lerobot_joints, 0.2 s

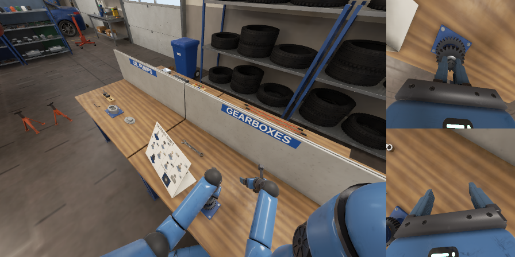R joints 37 -12 107 18 -64 147, 432 -403 127, 57 -8 -82, -14 -99 0, 85. L joints -51 17 82 0 -99 -164, 375 -142 139, 0 0 -100, -56 -83 0, 18. Torso joints 839. Base. Camera 111 -13 947, 69 -11 -71, -16 -99 0
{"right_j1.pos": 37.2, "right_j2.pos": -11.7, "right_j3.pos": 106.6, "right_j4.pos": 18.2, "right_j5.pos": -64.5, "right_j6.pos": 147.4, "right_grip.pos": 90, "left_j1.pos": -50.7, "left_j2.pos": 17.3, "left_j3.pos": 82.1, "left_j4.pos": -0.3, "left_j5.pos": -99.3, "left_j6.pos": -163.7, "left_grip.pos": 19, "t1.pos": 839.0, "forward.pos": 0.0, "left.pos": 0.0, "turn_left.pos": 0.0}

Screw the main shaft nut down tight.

{"right_j1.pos": 37.2, "right_j2.pos": -11.8, "right_j3.pos": 106.5, "right_j4.pos": 18.2, "right_j5.pos": -64.5, "right_j6.pos": 147.4, "right_grip.pos": 90, "left_j1.pos": -50.7, "left_j2.pos": 17.6, "left_j3.pos": 81.8, "left_j4.pos": 0.0, "left_j5.pos": -99.6, "left_j6.pos": -168.2, "left_grip.pos": 31, "t1.pos": 839.1, "forward.pos": 0.0, "left.pos": 0.1, "turn_left.pos": 0.0}
